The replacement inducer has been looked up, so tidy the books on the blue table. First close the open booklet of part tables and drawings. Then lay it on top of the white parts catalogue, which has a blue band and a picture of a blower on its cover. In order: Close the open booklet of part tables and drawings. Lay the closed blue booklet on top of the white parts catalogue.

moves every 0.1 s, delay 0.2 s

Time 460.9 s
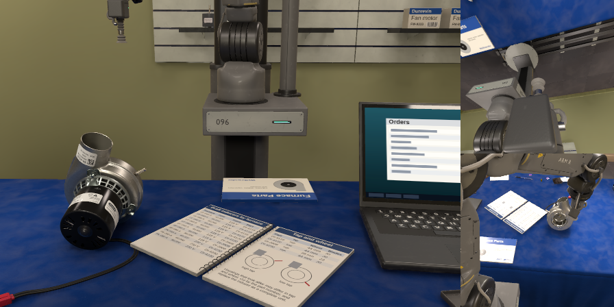C515 R437505507500600500400500501040e498425562

hold
R500502500
R500507500e500507500
R500513500e500514500
R500518500e500519500
R500523500e500521499
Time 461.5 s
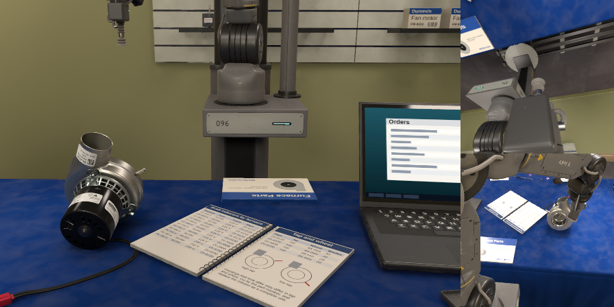C515 R437508507500600500400500501040e498428562

R500527500e499522498
R500524500e499521499
R500520500e500520500
R500519500e500520500
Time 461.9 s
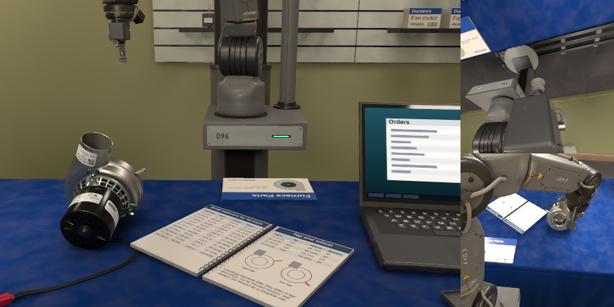C515 R437519507500600500400500501040e497437561

R500519500e500520500
R500519500e500520500
R500519500e500520501
R500520500e500520500
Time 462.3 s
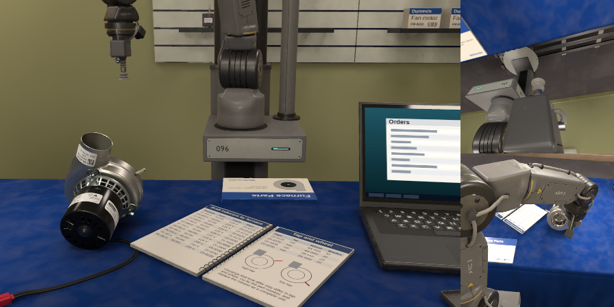C515 R437528507500600500400500501040e497446561

R500520501e500520500
R500520500e500520500
R500519500e500520500
R500517500e500520501
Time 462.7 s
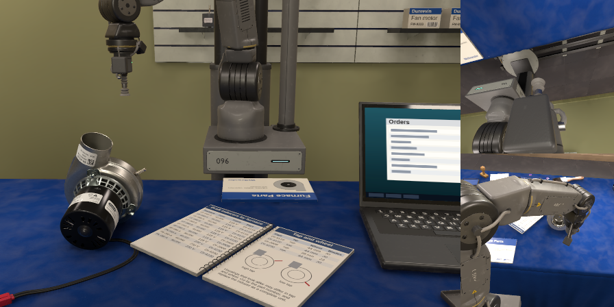C515 R437537507500600500400500501040e497455561

R500512500e501518503
R500506500e500511502
hold
hold
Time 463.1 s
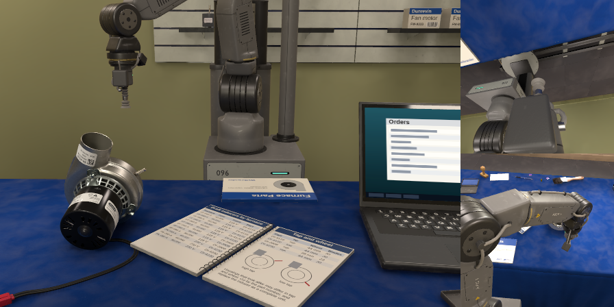C515 R437542507500600500400500501040e498462562

hold
hold
R504503494
R510505486
R517508475
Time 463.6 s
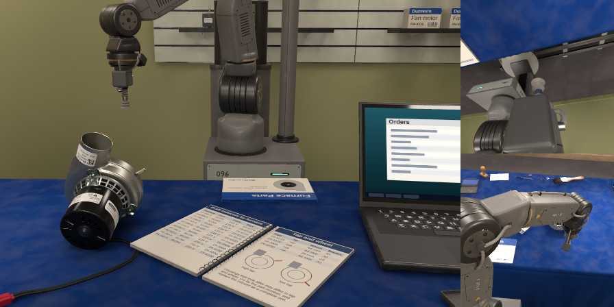C515 R437542507500600500400500501040e498462562

R523511466
R527513460
R529514458
R529515457
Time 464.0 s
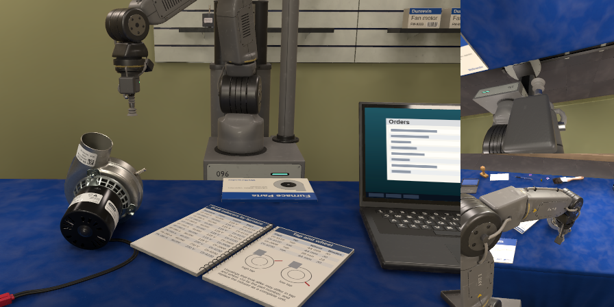C515 R446546494500600500400500501040e499464554

R528516458
R528517458
R529517458
R528518458
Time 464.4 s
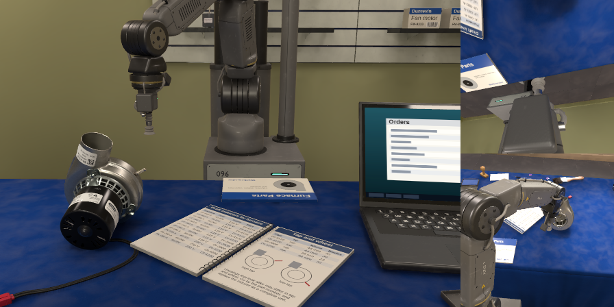C515 R459553475500600500400500501040e501469541

R528519459
R528521460
R527523461
R524526464
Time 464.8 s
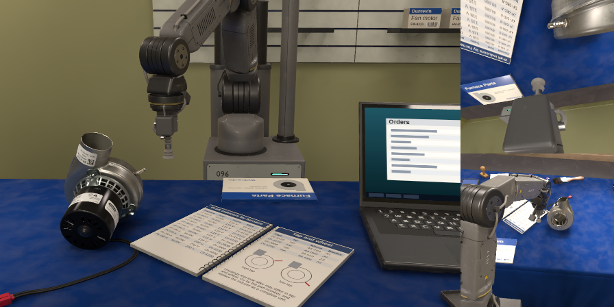C515 R472562457500600500400500501040e504477528

R521528469
R513524481
R506517492e505511490
R502509498
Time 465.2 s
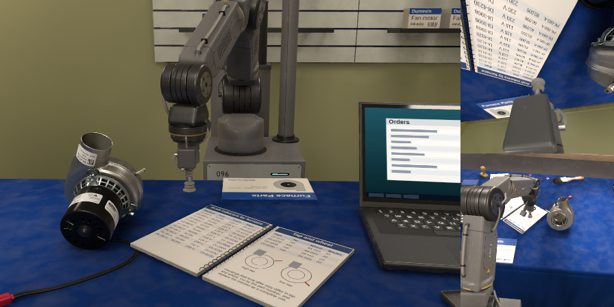C515 R482573442500600501400500501040e506487516

R500503499
hold
hold
R500505500500500500460
